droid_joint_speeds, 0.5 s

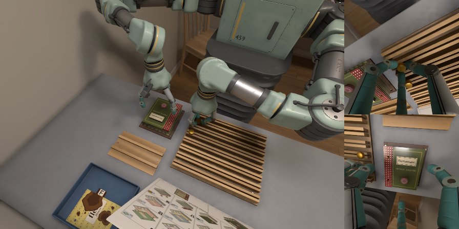R joints 95 54 -96 123 -116 94 -29, 419 -217 103, 3 13 -99, -36 -92 -13, 125, tips 0 -71 147, 60 35 147, -61 35 147. L joints 80 5 -88 105 -138 114 158, 390 -64 45, 0 0 -100, -11 99 0, 22, tips 0 18 147, 16 -9 147, -18 -10 146. Torso joints 313. Base. Camera 770 4 588, -53 -26 -81, -47 88 2

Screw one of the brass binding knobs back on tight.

[-0.14, 0.24, 0.14, -0.05, 0.30, -0.29, -0.42, 0.21, 0.000, 0.012, 0.000, -0.011, -0.008, 0.000, 0.007, -0.003, 0.000, 0.04, 0.00, 0.03, 0.01, 0.03, 0.03, -0.01, 1.00, 0.000, -0.020, -0.010, -0.031, 0.016, -0.015, 0.029, 0.016, -0.013, 0.000, 0.000, 0.000, 0.000]
